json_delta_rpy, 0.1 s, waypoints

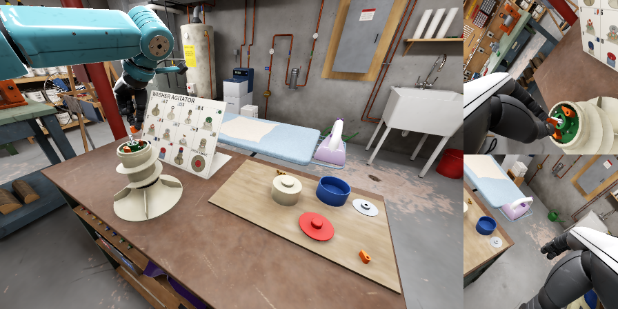R 397 -368 421, 0 0 -100, 100 0 0, 96, tips 15 -12 123, 21 106 124, 4 106 125. L 534 409 265, -17 3 -98, -17 -99 0, 0, tips 15 -39 125, 16 -58 126, 7 -45 65. Base. Head 18 32. Camera 197 28 441, 81 26 -53, 31 -95 0

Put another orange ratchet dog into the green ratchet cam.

{"right": {"position": {"x": 0.1, "y": -0.7, "z": -0.2}, "rotation": {"roll": 0.0, "pitch": 0.1, "yaw": -0.1}}, "left": {"position": {"x": 0.5, "y": -0.1, "z": -29.7}, "rotation": {"roll": 0.3, "pitch": -0.2, "yaw": -1.2}, "thumb": {"thumb_x": 0.8, "thumb_y": -7.9, "thumb_z": -2.3}, "index": {"index_x": 1.2, "index_y": 6.7, "index_z": -2.6}, "middle": {"middle_x": 0.0, "middle_y": 0.1, "middle_z": -0.2}}, "base": {"forward": 0.1, "left": 0.4, "turn_left": 0.0}}
